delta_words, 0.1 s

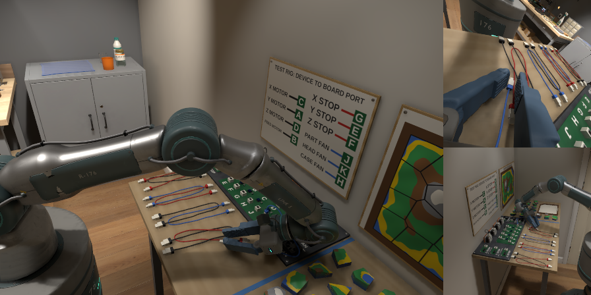R 45 599 582, -86 45 23, 16 -20 97, 16. Base. Camera 628, 2 49 87, 100 -5 0

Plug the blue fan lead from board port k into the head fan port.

R left 2 down 4 B500500500
